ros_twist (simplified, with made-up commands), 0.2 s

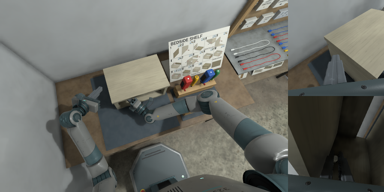R 643 121 984, 83 55 12, 14 0 -99, 12. L 658 217 1043, 67 -47 -57, -58 -82 0, 0. Base. Camera 269 78 1810, 33 -11 -94, -32 -95 0

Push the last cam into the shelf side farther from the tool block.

right_twist: {linear: {x: 0.004, y: 0.019, z: -0.002}, angular: {x: 0.00, y: 0.00, z: 0.00}}
right_gripper: {position: 0.001}
left_twist: {linear: {x: 0.000, y: 0.000, z: 0.000}, angular: {x: 0.00, y: 0.00, z: 0.00}}
left_gripper: {position: 0.000}
cmd_vel: {linear: {x: 0.000, y: 0.000}, angular: {z: 0.00}}
